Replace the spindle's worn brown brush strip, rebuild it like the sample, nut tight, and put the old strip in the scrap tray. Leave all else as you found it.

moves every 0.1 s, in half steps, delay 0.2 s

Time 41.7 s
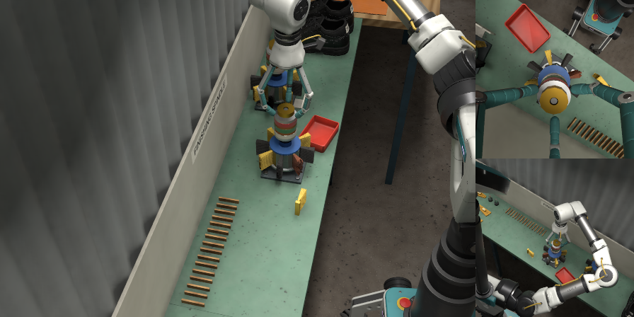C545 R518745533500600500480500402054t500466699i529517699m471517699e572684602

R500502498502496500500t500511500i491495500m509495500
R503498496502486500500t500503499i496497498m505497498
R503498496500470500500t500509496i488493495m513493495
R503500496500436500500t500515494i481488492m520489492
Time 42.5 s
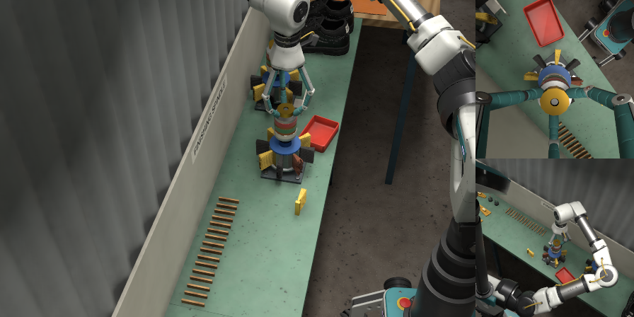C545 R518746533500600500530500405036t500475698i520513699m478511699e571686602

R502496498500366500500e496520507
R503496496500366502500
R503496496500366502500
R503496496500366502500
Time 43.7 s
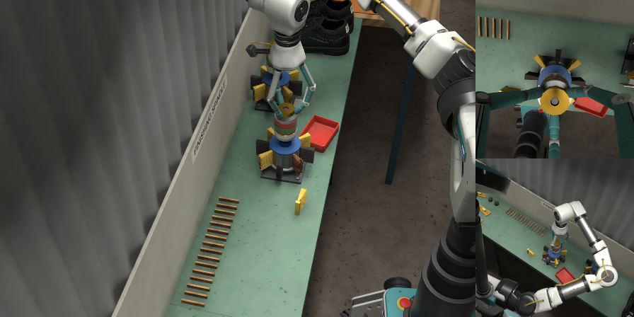C545 R518745533500600500545500589036t500475698i521513699m479512699e567696603

R501496496500366500500
R501496496500366500500
R501496496498366500500e505506507
R503496496498366500500e509496506
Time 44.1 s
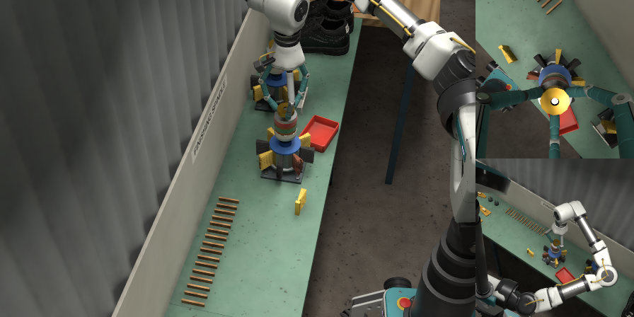C545 R518745533500600500469500595036t500475698i521512699m479512699e565698603

R503496496498366500500
R503498496500364500500
R501498496500364500500i481488493e502504502
R501496496500366500500e507492504
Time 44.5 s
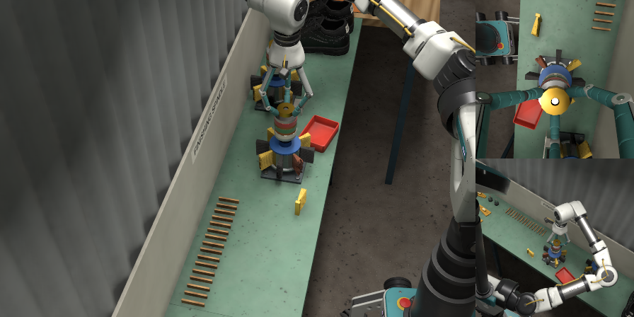C545 R518745533500600500415501553036t500475698i521512699m479512699e566698603

R503496496500370500500
R503496496500386500500
R503498496500408500500
R503498496500442500500
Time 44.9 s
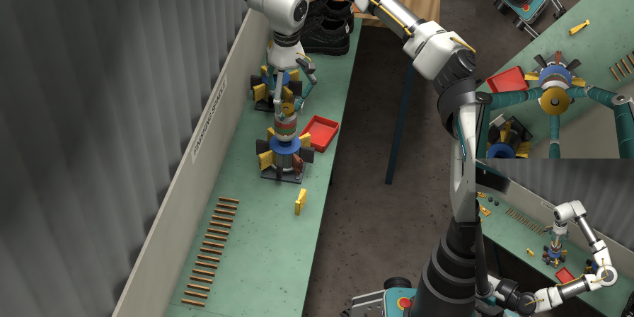C545 R518745533500600500402500478036t500475698i521513699m479512699e565697603

hold
R503496496500490500500
hold
hold
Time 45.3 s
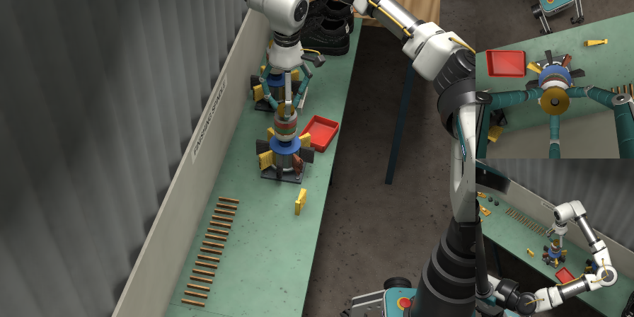C545 R518745533500600500415500447036t500475698i521513699m479512699e565699603

R503498496500508500500t500510497i486490495m516494495
R503498496500518500500t500503500i495497499m505498499
R503496496500546500500t500499500i500501500m499500500e507496504
R503496496500574500500t500499500i501501500m499500500
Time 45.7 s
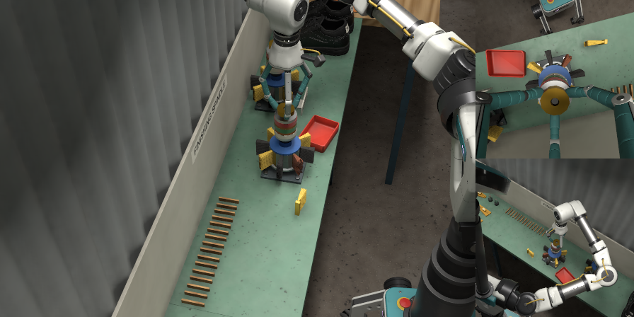C545 R518745533500600500413500450037t500474698i522512699m479513699e565699603

R503498496500602500500t500499500i501501500m499500500e513486505
R503498496500620500500t500498500i502501500m498501500
R502498498500630498500t500497500i503502500m497502500
R502498498500632500500t500498500m497502500e513488505
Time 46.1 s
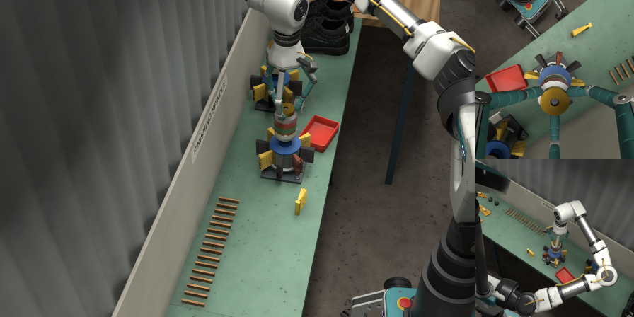C545 R518745533500600500400500500042t500472699i524514699m476514699e566697603

R500498498500634500500
R500498498502634500500t500499500i502501500m498501500
R503496496500634500500t500498500e512482501
R503498496500634500500
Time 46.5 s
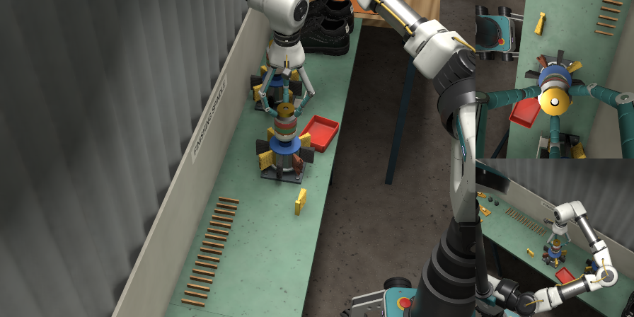C545 R518745533500600500429500571048t500470699i526516699m473516699e567695603

R502496498500634500500t500499501
R502498498500634500500t500499501
R502498498500634500500e512488502
R503498496500634500500
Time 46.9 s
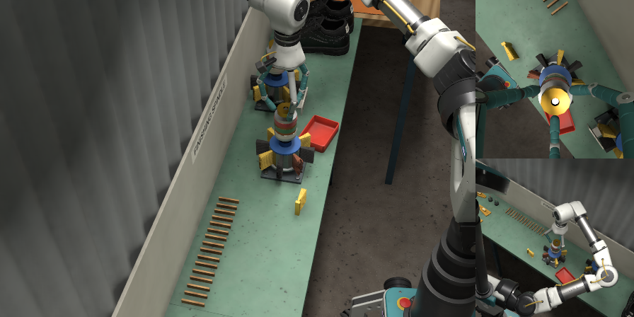C545 R518745533500600499500501600051t500468700i527516699m472516699e569692603

R503496496500634500500e513480499
R503498496500632500500
R500498498502632498500
R502498498500634498500e511482498
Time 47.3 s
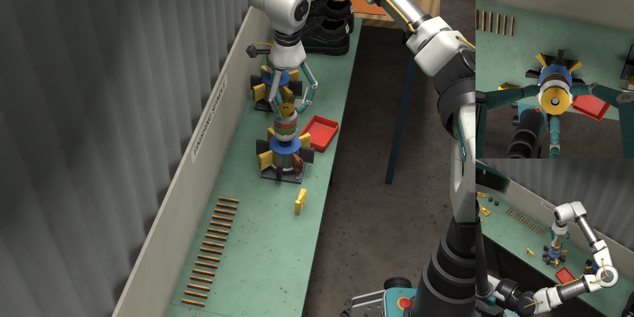C545 R518745533499600499571501570051t500468700i527516699m472516699e571688603

R501496496500634500500
R503498496500634500500
R503498496502634500500e513480499
R502498498502634500500
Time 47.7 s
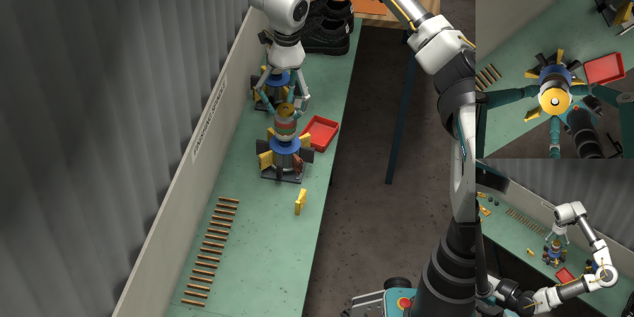C545 R518745533500600500600500500051t500468700i527516699m472516699e572685602

R502496498502634500500
R502496498500634500500e513480497
R500498498500634500500
R500498498500630500500
